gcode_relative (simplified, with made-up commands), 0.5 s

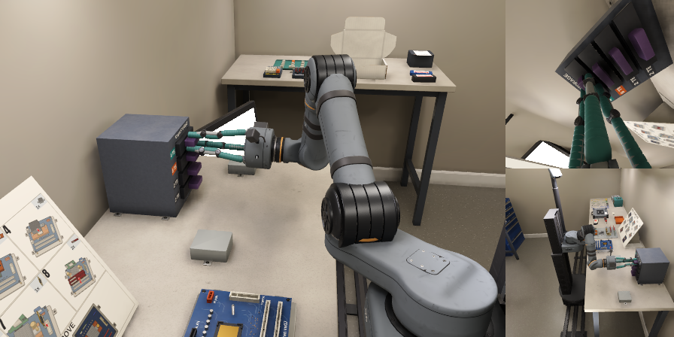R 553 -445 164, 100 -2 4, 4 0 -100, 23. Base. Camera 270 511 592, 12 -88 -45, -99 -14 -1

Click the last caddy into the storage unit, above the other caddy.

G91 G1 X1.3 Y-0.5 Z-1.0 A0.1 B1.2 C-0.1 S37.8
